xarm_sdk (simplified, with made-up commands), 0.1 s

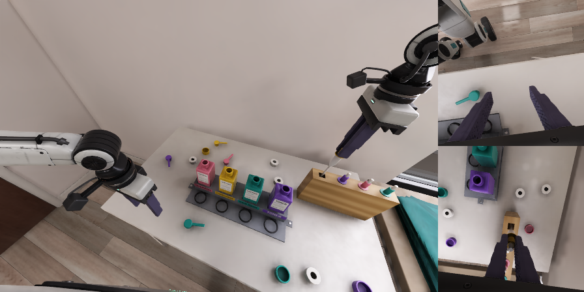R 476 -325 278, 0 0 -100, 96 -28 0, 14. L 321 250 128, 0 0 -100, 28 96 0, 72. Base. Camera 151 8 587, 71 7 -70, 10 -100 0
right.set_servo_cartesian([475.6, -325.4, 277.6, 179.9, -0.3, 73.5])
right.set_gripper_position(92)
left.set_servo_cartesian([320.5, 250.4, 128.2, 180.0, 0.3, 163.7])
left.set_gripper_position(475)
base.move(0.0, 0.0, 0.0)

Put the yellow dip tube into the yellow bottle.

right.set_servo_cartesian([475.2, -321.3, 328.6, 180.1, -0.1, 73.5])
right.set_gripper_position(66)
left.set_servo_cartesian([320.5, 250.4, 128.3, 180.0, 0.3, 163.7])
base.move(-0.1, 0.0, 0.0)
